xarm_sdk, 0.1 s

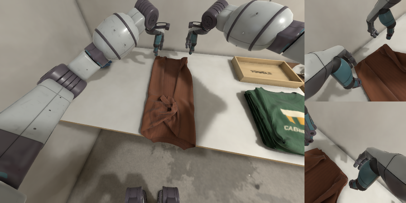R 947 -258 111, 3 0 -100, 100 4 3, 52, tips 22 22 153, 30 94 154, 5 94 155. L 906 -37 123, 2 -1 -100, -94 34 -2, 52, tips 21 -22 153, 30 -94 154, 6 -94 154. Base. Head 0 55. Camera 231 0 494, 57 0 -82, 0 -100 0
right.set_servo_cartesian([947.4, -258.1, 110.7, 178.5, 0.1, 92.0])
right.set_gripper_position(372)
right.move_thumb(21.7, 21.8, 153.2)
right.move_index(29.6, 94.2, 154.3)
right.move_middle(5.5, 94.4, 154.5)
left.set_servo_cartesian([906.1, -36.6, 122.8, -178.7, -0.4, -109.7])
left.set_gripper_position(370)
left.move_thumb(21.4, -21.9, 153.2)
left.move_index(29.7, -94.0, 154.5)
left.move_middle(5.6, -94.3, 154.3)
base.move(0.0, 0.0, 0.0)
head.move(0.0, 55.0)

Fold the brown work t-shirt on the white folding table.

right.set_servo_cartesian([951.4, -252.9, 107.3, 178.5, 0.1, 92.5])
right.set_gripper_position(374)
right.move_thumb(21.8, 21.9, 153.2)
right.move_index(29.7, 94.3, 154.3)
right.move_middle(5.4, 94.6, 154.6)
left.set_servo_cartesian([931.9, -44.3, 117.3, -178.2, -0.2, -110.9])
left.set_gripper_position(369)
left.move_thumb(21.2, -22.0, 153.2)
left.move_index(29.7, -93.8, 154.5)
base.move(-0.1, 0.0, 0.0)
